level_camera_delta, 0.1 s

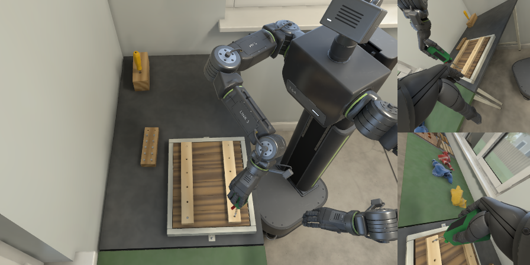R 133 951 375, -3 100 -2, -70 -3 -72, 36, tips 10 13 106, 21 61 109, 1 62 110, -14 60 105, -27 44 93. L 370 976 306, 0 100 0, 88 0 -47, 81, tips 13 10 103, 18 -89 104, 3 -90 105, -11 -90 102, -24 -88 86. Base. Camera 1993, 0 84 54, 100 0 0

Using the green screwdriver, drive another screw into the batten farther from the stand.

R499499501500500500485t498520497i499496500m501492498r502490497l503500500 L500500500 B500500500
